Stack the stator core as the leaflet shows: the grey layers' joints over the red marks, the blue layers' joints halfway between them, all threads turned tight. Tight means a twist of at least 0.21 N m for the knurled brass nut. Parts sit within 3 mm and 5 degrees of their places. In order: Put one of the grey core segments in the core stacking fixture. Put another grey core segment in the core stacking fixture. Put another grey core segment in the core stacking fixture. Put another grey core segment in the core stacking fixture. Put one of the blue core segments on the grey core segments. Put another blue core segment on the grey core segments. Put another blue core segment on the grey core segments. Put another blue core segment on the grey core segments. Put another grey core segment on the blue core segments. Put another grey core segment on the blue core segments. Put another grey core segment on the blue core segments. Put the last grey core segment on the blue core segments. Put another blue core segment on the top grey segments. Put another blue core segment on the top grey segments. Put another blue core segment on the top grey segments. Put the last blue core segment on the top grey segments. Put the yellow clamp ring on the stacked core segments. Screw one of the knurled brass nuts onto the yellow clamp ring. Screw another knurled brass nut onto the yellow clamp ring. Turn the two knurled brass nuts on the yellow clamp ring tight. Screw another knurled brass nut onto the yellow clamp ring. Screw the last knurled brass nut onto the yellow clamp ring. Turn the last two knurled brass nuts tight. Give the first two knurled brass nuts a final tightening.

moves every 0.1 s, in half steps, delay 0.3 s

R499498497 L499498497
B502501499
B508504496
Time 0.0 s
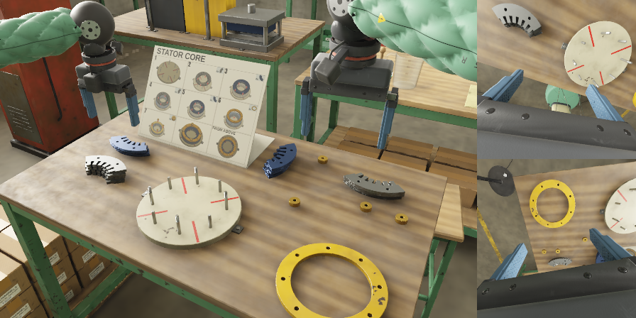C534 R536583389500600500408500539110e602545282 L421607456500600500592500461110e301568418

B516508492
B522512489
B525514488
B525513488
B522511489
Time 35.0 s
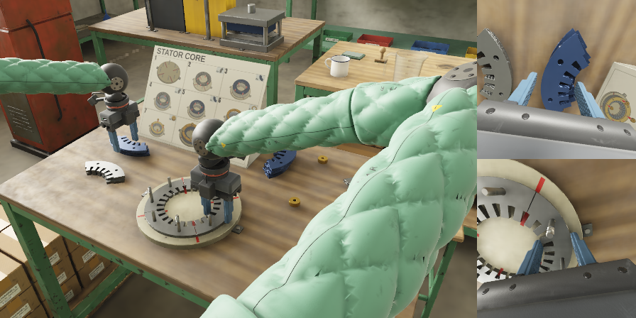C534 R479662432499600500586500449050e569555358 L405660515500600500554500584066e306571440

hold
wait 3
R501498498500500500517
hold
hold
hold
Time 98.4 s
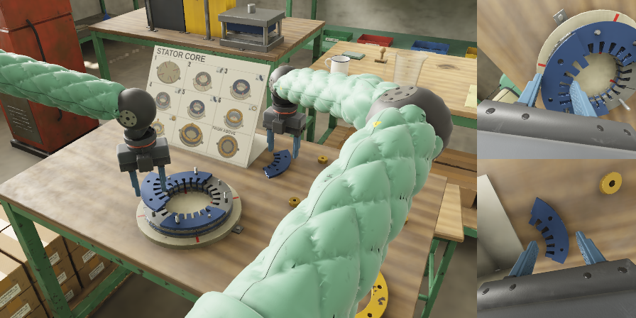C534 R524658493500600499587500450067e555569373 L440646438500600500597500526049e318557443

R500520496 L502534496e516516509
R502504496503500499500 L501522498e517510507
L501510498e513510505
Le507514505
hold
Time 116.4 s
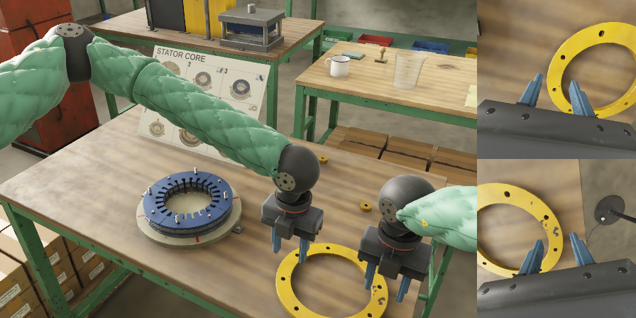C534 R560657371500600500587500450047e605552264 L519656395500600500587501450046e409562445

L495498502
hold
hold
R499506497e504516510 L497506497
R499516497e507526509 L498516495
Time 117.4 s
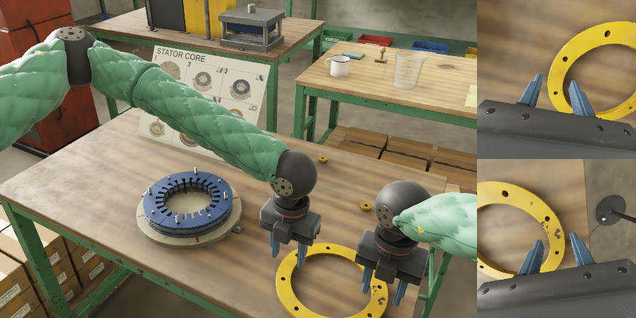C534 R560660372500600500587500450047e606556265 L518660395500600500587500450046e409564445

R499510497e504524506 L499510497
R498504499e503516508 L499504497
hold
hold
R498496499501500498474 L496498500501500498474
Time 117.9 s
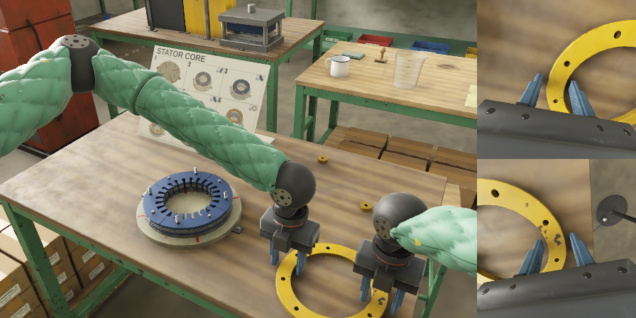C534 R560666371500600500587500450047e608564264 L518666395500600500587500451046e409568445

hold
R496496498500500500500
hold
hold
hold
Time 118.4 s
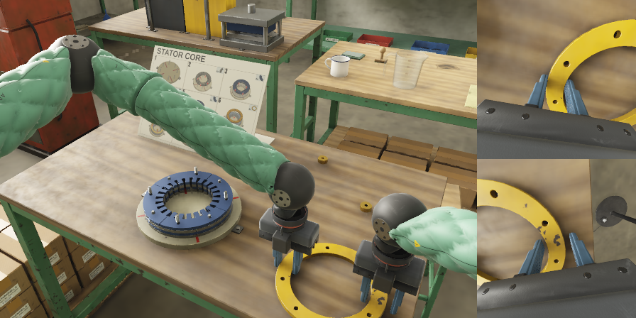C534 R560666372500600500587500450035e608565264 L518666396501600500587499451031e409568446

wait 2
R499488497 L496488500
R499474497e502512494 L496474500
R498440499e504526480 L496440500
R499410497e503522473 L496408500501500503500
R497396497 L494396500
R494408500 L490408502e488460497
R481436514 L479438515e480476502
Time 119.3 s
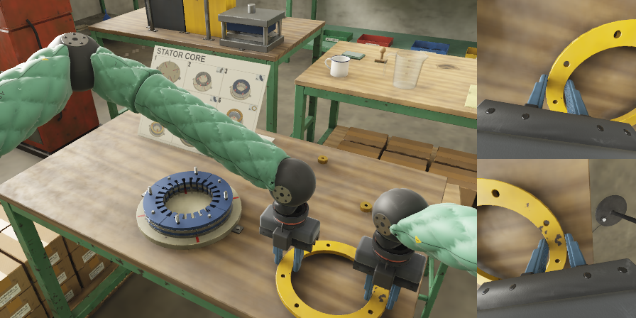C534 R559664372500600500587500450031e608567262 L518664395500600500587499451031e409566445

R466462529 L464464530e464486509
R442484547 L437486548e437498517
R418484562 L416490563e413504522
R398486575 L395490576e391506524
R388486582 L384490582e379504519
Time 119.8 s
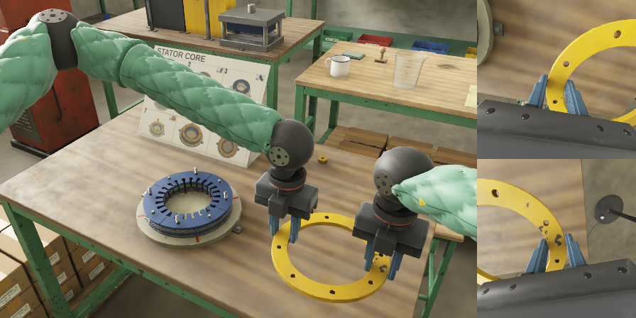C534 R556644374500600500587500450031e608564262 L515644398500600500587500450031e402556446

R382490586 L377492588e373508515
R385492585 L380494587e376510507
R385490585 L382492587e376510501
R385492585 L380494587e372512495
R384492586 L379494589e375516489
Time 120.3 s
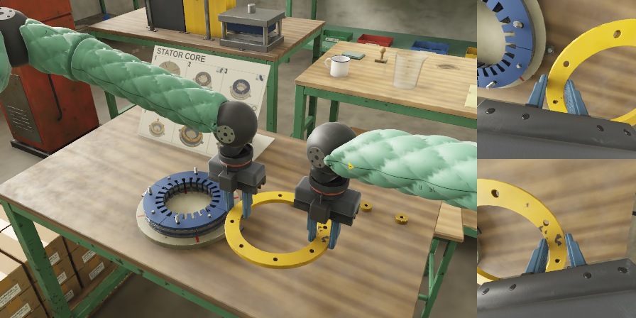C534 R531644394500600500587500450031e603555295 L490644417501600500587499450031e372556451

R384492586 L381496589e383518484
R388494582 L385496585e389518480
R396496574 L393498577e405518478
R417496559 L414498562e430516482
R444496542 L440498545e455512488
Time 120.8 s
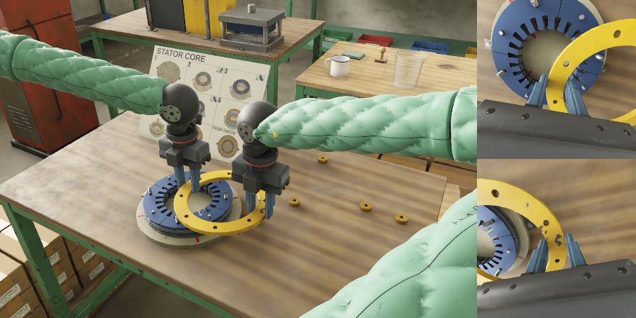C534 R501644416500600500587500450031e587550332 L460644440500600500586499450031e337558449

R469494522 L466496525
R487492510 L485494511
L494492504
hold
hold
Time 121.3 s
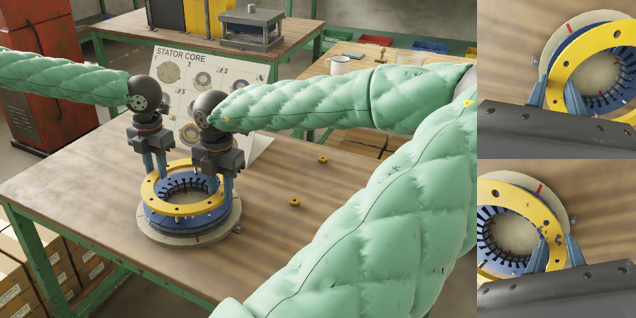C534 R482645431501600500587499450031e573550352 L441645454500600499587499450031e318561444

hold
L500494500
R504492495500502500500 L503496499502500501500
R507496494 L503498499
R506498496 L503500499
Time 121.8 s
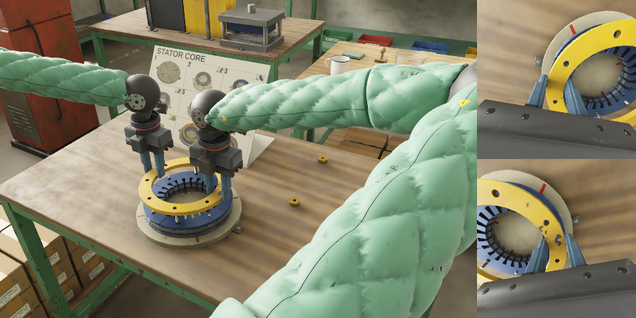C534 R481645432500600500587500450031e572550353 L439645455500600500587500450031e317561443

R504502495 L501504498
R503502497 L500506500
R503502497 L500506500
R503502497 L500504500
R504504495 L501504498
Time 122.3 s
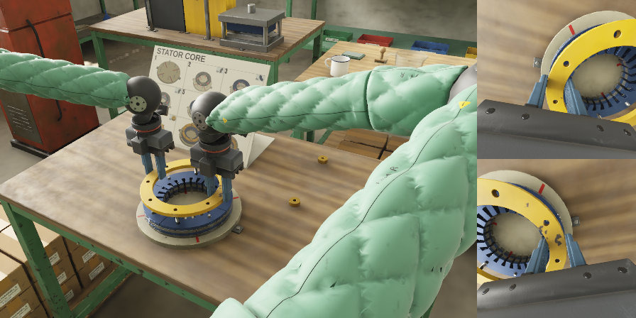C534 R481646431500600500586500450031e572551353 L440647455500600500586500450031e317562444

R504506495 L501508498
R503504497 L498508499
R503502497 L498506499
R503502497 L501504498
R504502495 L501504498
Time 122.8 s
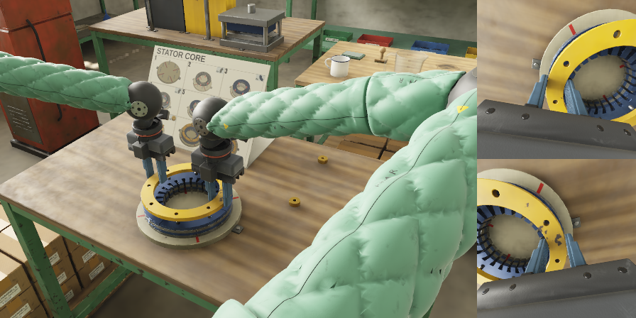C534 R481650431500600500586500449031e572553354 L440650455500600500586500449031e318563444

R503502497 L500504500
R503502497 L500506500
R503502497 L500504500
hold
hold
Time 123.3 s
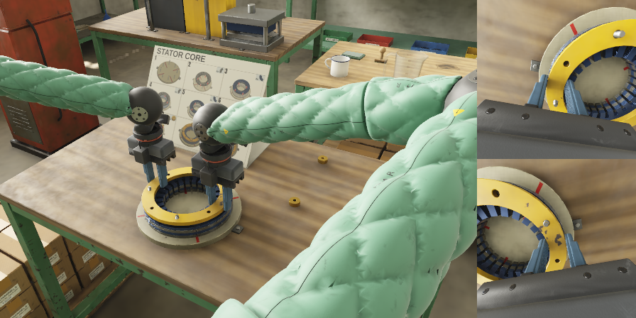C534 R481653431500600500586500450031e572554354 L440653455501600500586499450031e318565444

hold
R501492498500500500500 L501498498500500500500
hold
hold
hold
R501498498500500500515 L501498498500500500515
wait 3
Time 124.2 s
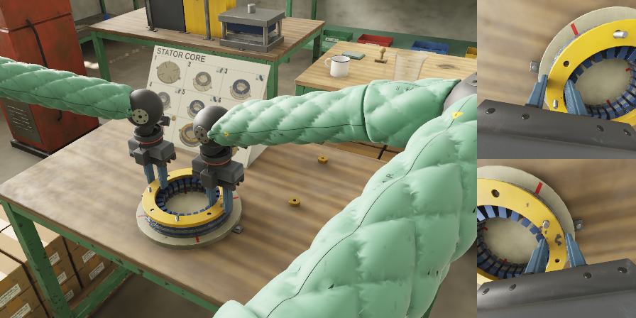C534 R481654432500600500586500450031e572555355 L440654455500600500586500450031e318565445

hold
hold
R502494494 L502492496
R502484494 L502482496
R502470496 L499470497499500502500
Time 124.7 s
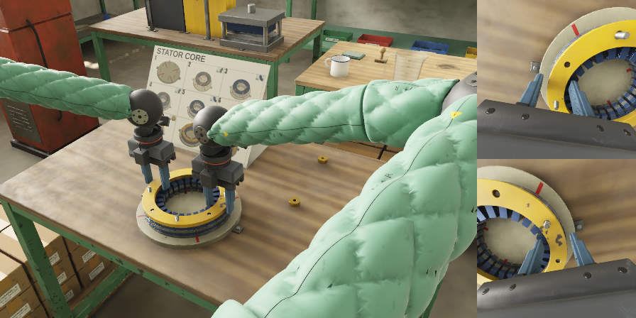C534 R481654432500600500586500450046e572556355 L440654456500600500586500450046e318565445

R501452498 L499450497
R502444496 L501442498
R506456496500498500500 L506456496
R517478496500492500497 L514478497500496500497e521490507
R539490499500480500500 L532490496500490500500
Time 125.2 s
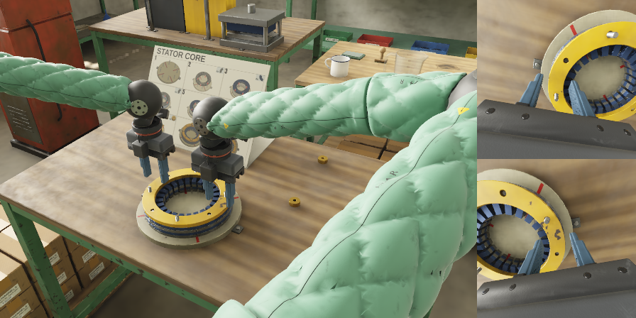C534 R481647431500600500586500450046e573553353 L440647456500600500586500450046e318564444

R565496499500466500500 L554494494502484501500
R598498497500450500500e544520451 L580498490502478501500
R625498495500436500500e555526436 L602496488500472500500
R645496495500426500500e558530427 L616496485500468500500
R649496495500422500500e554532427 L623496486500464500500
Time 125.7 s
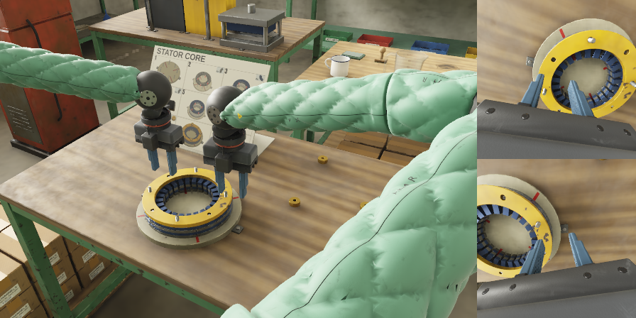C534 R491643431500600500594500466043e577552347 L448643455499600500590501457043e323560446

R653498496500420500500e546530430 L623498486500464500500
R653498496500418500500e541532432 L622498488501464498500e634504512
R650496497500418500500e535532441 L620496487501464498500e632506505
R655498497501416498500e530532448 L625498487501464498500e634510499
R650508497501418498500e524532458 L622508488501464498500e632520494
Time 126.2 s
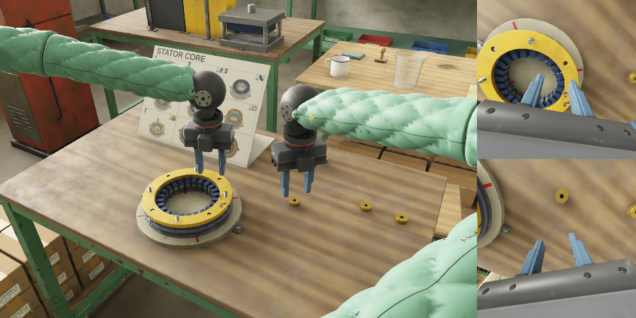C534 R530643431500600500594501533043e592557327 L479643452499600499599501486043e353558451

R648520498501420498500e517536468 L619520489501464498500e634528490
R643534499501422498500e513540479 L615536489501466498500e629540486
R631544498501430498500e509542489 L603546491501470498500e617546483
R600544498500444500500e504538500 L578546493503476499500
R567534500500460500500 L552536495503482499500
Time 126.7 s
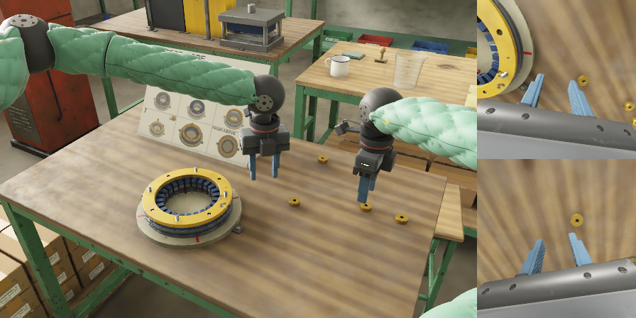C534 R570647430500600500548500588043e600564310 L511646449499600499598501519043e385559450

R537520500501476498500 L528522496501490498500
R513508499501490498500 L512508498
hold
R498496499
hold
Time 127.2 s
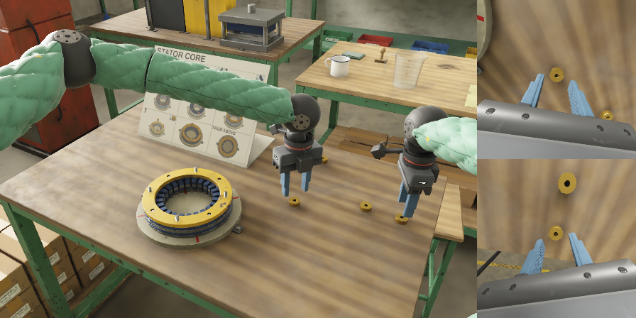C534 R591657430499600500512500599043e602571306 L528656448499600499594501535043e405566447

L498498499500498500500
hold
L498496499500500500500
R496496498 L496498498
R492502499 L494504498
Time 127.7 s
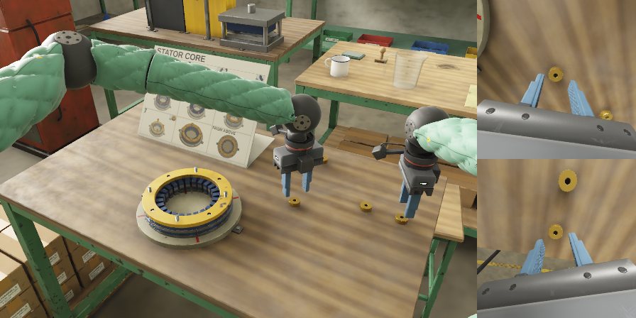C534 R591657430500600500512500599043e603571306 L528656448500600499594501535043e405566447

R490510498 L494512498
R492518499501498498500 L496518498
R496520498 L496520498501500498500
R496520498 L496520498
R496518498 L496520498
R496514498 L498516499
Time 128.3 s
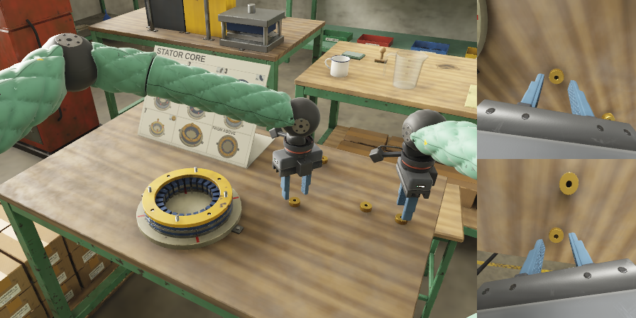C534 R590659430500600500511500599043e602572306 L528659447500600499594501535043e405568447

R498512499 L498514499
R498508499 L498508499e519512495
R498504499 L496506498e519510495
R496500498 Le517512496
hold
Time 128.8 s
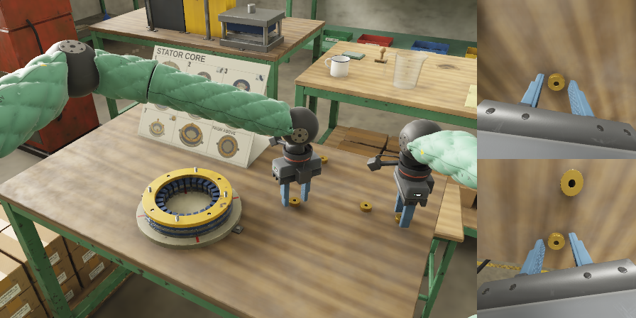C534 R590664430500600500511500599043e602575307 L528665448500600500594500535043e406571447

hold
R499496497500500500473 L498498499502500501473
hold
L499496497
hold
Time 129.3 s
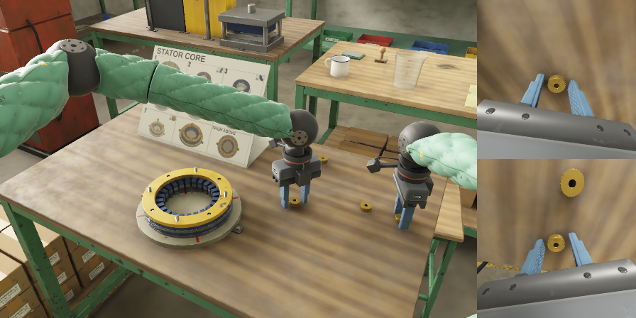C534 R590666430500600500511500599043e602575308 L528666447500600500594500535043e406571447

hold
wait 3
L499496497
R499496497
hold
hold
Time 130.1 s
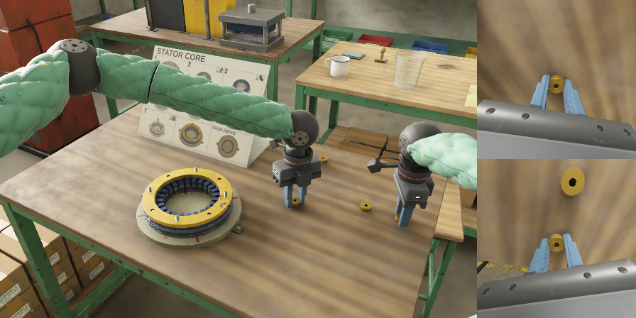C534 R590666430500600500511500599025e602575307 L528666447500600500594500535025e407570447

hold
R496488498 L496486498
R496474498 L496472498
R498442499 L498442499499500497500
R496412498e495472507 L496416498
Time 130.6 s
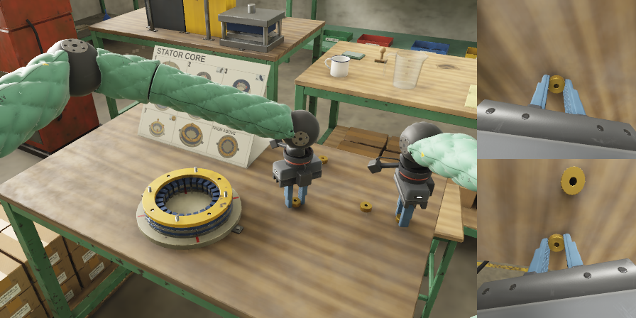C534 R590666429500600500511500599025e603575307 L528666447500600500594500535025e407570447

R491398501500498500500e494468510 L492402499498498499500
R480410501500492500500e492470514 L484410498500496500500
R458442502500478500500e492486520 L466440499500490500500
R433470505498464499500e489496532 L444470500500484500500
R401490509498446499500e486504544 L415488502500476500500
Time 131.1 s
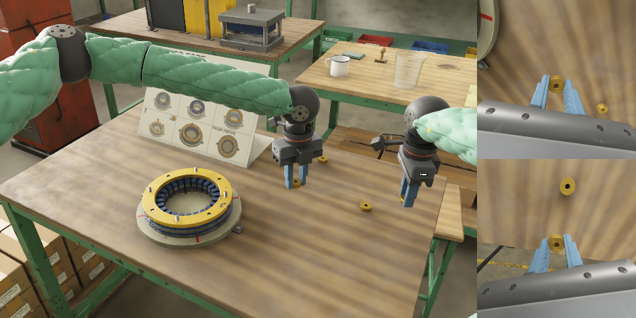C534 R589648430500600500510500600025e603569305 L527648447501600500593499536025e403563447

R375494513500432500500e482502555 L392494499500468500500
R358496513500424500500e478506564 L376496496499464502500
R355494511500422500500e474506569 L374496496497462501500
R353496511499420502500e469504574 L373496498498462499500e396492505
R350498512499416502500e464506582 L370500496500460500500
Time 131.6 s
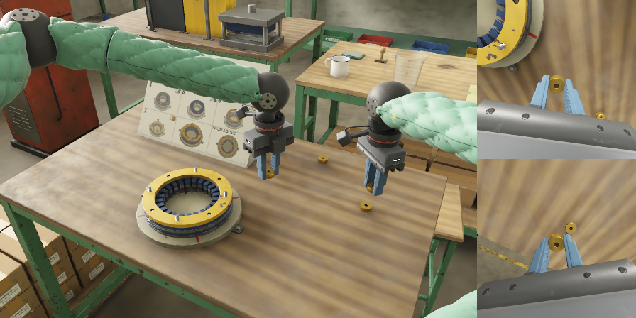C534 R570643432500600500472500596025e600565310 L511643447501600500586499552025e386556449

R349498514500416500500e460508585 L369496498499460502500
R354498513500420500500e454510589 L372498497499462502500
R352500512500420500500e449510592 L373500499499462502500
R351500514499418502500e441506597 L372502497500462500500
R361504512500424500500 L380504498500464500500
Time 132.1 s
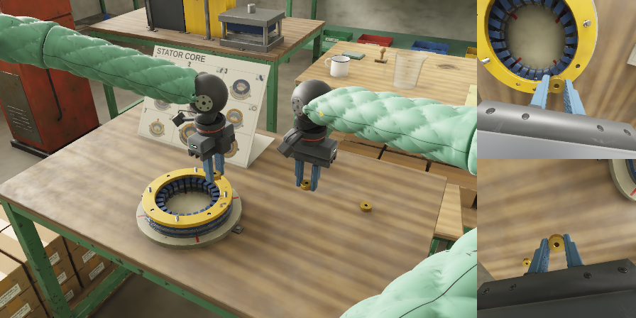C534 R532643435500600500415500553025e593564326 L478643447501600500563499578025e356551450

R370508511500428500500 L386508498499466502500
R397508507500442500500 L410508498499472502500
R424506505499458502500 L436506497499480502500
R458502502501476503500 L465502496500488500500
R483502499501488503500 L484498496
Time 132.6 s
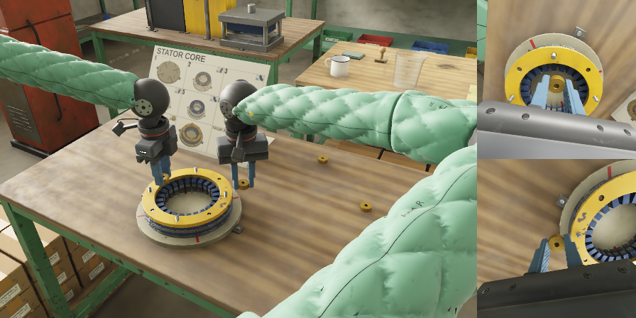C534 R492645439501600500402501480025e580564348 L444645447501600500532500595025e325552444

hold
R500498496
R499496497 L499498497
hold
hold
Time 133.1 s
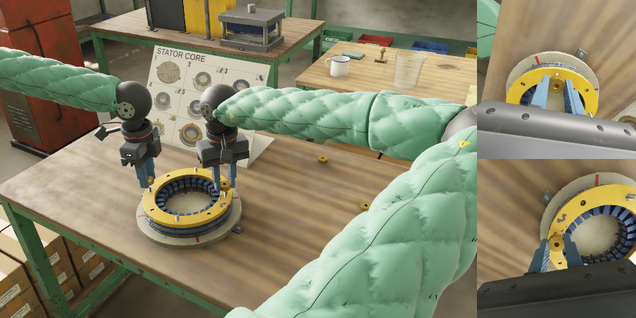C534 R484646440499600500407499464025e575567355 L437646447501600500525500597025e315554441

hold
R504498495 L503496497
R507498494 L506496496
L506496496
hold
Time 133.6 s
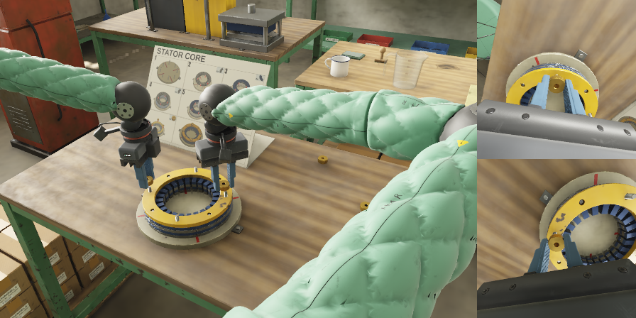C534 R484646440499600500407499464025e574566355 L436646447501600500525500597025e315554441

hold
hold
R501498498 L501498498
R501500498 L501500498
R502504496501500498500 L501504498501500503500e517500507
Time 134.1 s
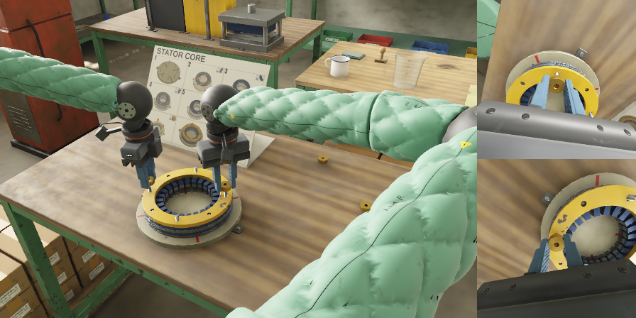C534 R485646440499600500407499464025e575567354 L437646446501600500525500597025e315554441

R502506496 L499506497e517502507
R501506498 L501508498e512506507
R501508498 L500510496
R499508497 L502510496
R501506498 L501508498
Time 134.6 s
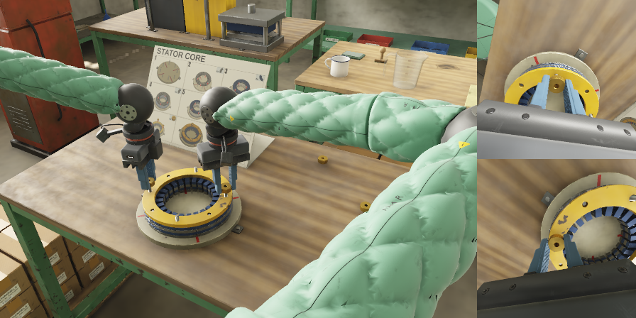C534 R485648440500600500407500464025e575567355 L437647447500600500525500597025e316553442

R501504498e492504510 L501504498
Re492504510
R501498498 L501498498
hold
hold
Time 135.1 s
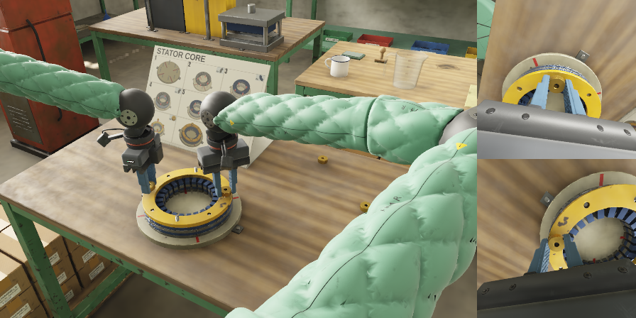C534 R485650440500600500407500464025e575568355 L437650447500600500525500597025e317555442

hold
R501498498500530500500 L503496499500530500500
R501500498500564500500 L503496499500564500500e508510506
R501500498500590500500 L503496499500590500500
R501500498500606500500e492500508 L503496499500606500500e508508506
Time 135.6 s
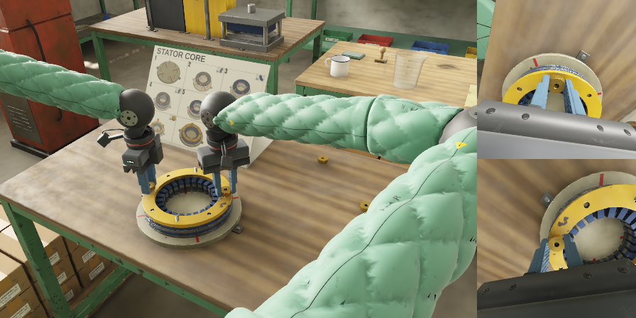C534 R485650440500600500406500466025e574567355 L437650447500600500527500596025e317555442

R501500498500610500500 L503496497500612500500
R501500498500612500500 L503496497500614500500e508510506
R501500498500614500500 L503496497500614500500
R500500500500616500500e490496509 L503496497500616500500e508508506
R500500500500616500500 L502496496500614500500
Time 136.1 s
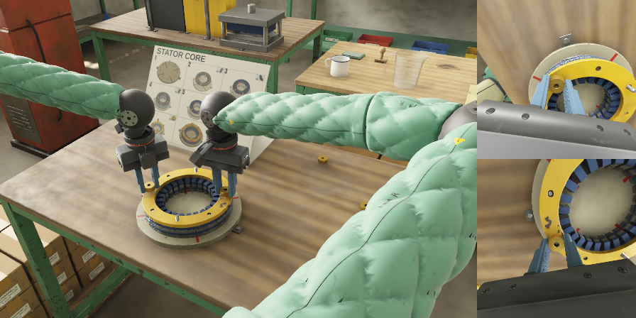C534 R485650440500600500409500541025e574566355 L437650447500600500586500551025e317556442

R500500500501614498500 L502496496500614500500e507510505
R500500500501606498500 L502496496500606500500
R500500500502576501500 L502496496500578500500
R500500500502554501500 L501496498500554500500e511506505
R501500498500540500500 L502496496500540500500
